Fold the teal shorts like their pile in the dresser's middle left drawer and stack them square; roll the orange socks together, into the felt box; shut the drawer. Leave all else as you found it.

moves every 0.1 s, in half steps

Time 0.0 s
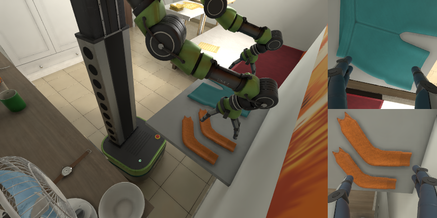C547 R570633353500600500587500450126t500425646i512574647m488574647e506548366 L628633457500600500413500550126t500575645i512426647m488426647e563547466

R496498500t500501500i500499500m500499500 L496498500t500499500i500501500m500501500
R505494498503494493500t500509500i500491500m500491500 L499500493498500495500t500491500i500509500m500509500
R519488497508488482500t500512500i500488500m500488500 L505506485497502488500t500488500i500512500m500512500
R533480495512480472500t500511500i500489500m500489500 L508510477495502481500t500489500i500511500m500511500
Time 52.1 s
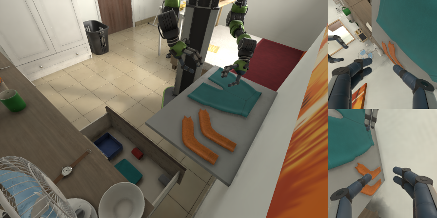C547 R546603418572545447527412461047t500468646i512531647m488531647e518581524 L598627429430536438564570468046t500532646i512469647m488469647e632588555

R510532491533536490500 L496506468507522468500
R509534493533534490500 L499508467507522468500
R511534496534534493500 L501508468507520468500
R508536497534534493500 L503508469507520468500
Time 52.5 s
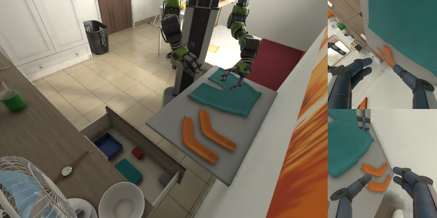C547 R547609416563552443513420442047t500468646i512531647m488531647e519581523 L597628423431550448571559462046t500532646i512469647m488469647e631588545

R510534498533536495500 L505508467508520466500
R509536500535536495500 L507508468508520466500
R510536502534536497500 L510508467507518468500
R510536502536534498500 L512510468507518468500
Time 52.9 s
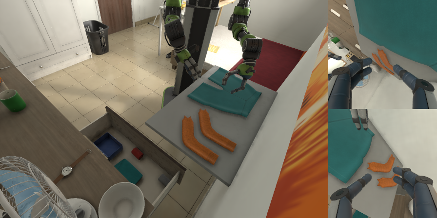C547 R548615415553562442498432426047t500468646i512531647m488531647e520580521 L598630418436564458576548457046t500532646i512469647m488469647e630587536

R511536505535534500500 L514510469507518468500
R508536506535534500500 L515510470510518467500
R508536508534534502500 L518510469510516467500
R509536510534534502500 L520510469510516467500
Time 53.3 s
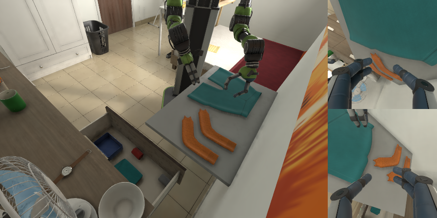C547 R550621416542573446482448416047t500468646i512531647m488531647e522578518 L601633413445577468579536451046t500532646i512469647m488469647e628585526

R510536511535534504500 L522510470509516469500
R510536513535534504500 L522510468509516469500
R510536513537534505500 L524510469509516469500
R511536516536534507500 L524512469510514467500
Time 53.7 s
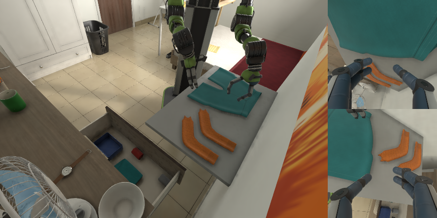C547 R551628418530584454467464413047t500468646i512531647m488531647e524576514 L605635408456587477580525445046t500532646i512469647m488469647e627582517

R510534517535534509500 L525512472510514467500
R509534519535534509500 L526512470510514467500
R509534519537534510500 L528510471509512469500
R509532519536532511500 L528510471509512469500
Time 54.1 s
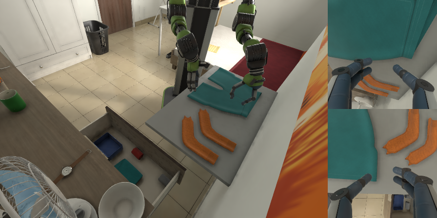C547 R552633420520592466454478414047t500468646i512531647m488531647e526574510 L609637404469594484579516441046t500532646i512469647m488469647e625577508

R508532521536532511500 L528512471509512469500
R509532524536532513500 L529514473512512468500
R511530524536532513500 L529514473512510468500
R510528526535530515500 L528512475511508470500
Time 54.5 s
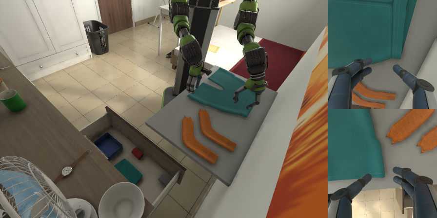C547 R553640424507599485438493422047t500468646i512531647m488531647e528570504 L615640398487599493577505436046t500532646i512469647m488469647e623572499

R507518518526520511500 L521508483507506479500
L510502491503504488500
R501502507506504502500
hold
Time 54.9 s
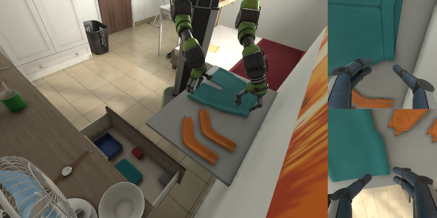C547 R554642426501600496431498427047t500468646i512531647m488531647e530566500 L618642396496600496575500434046t500532646i512469647m488469647e621569494

hold
R498498504
hold
R499500502 L501500503
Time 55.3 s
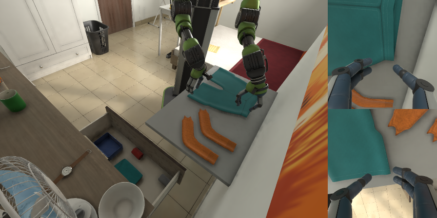C547 R554642426501600496431498427047t500468646i512531647m488531647e530566500 L618641396496600496575500434046t500532646i512469647m488469647e621569494

R503508503 L500510504
R507518505 L500520509
R508526506500498500500 L500530511
R508528506 L498532510
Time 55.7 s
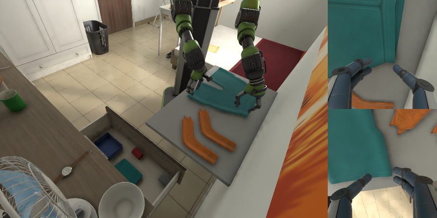C547 R555645427501600496431498427047t500468646i512531647m488531647e530566499 L618645397496600496575500434046t500532646i512469647m488469647e621569494

R508530506502498501500 L499534508
R508530506502498501500 L499532508499500497500
R507524505 L499526506
R504518506 L499520506
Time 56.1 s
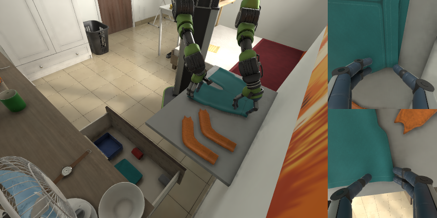C547 R556650427500600497432498426047t500468646i512531647m488531647e531563496 L618650398497600496575499434046t500532646i512469647m488469647e621568493

R502514505 L500514504
R500510504 L500512504
hold
R499502502
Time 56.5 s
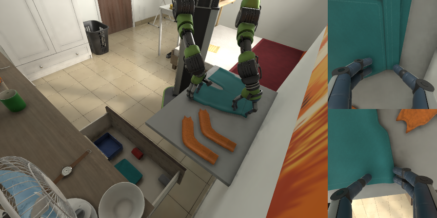C547 R557652427501600497432498426047t500468646i512531647m488531647e532562495 L618652398497600496575499434046t500532646i512469647m488469647e621567492

hold
hold
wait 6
L499500502
R498500504 L499502502
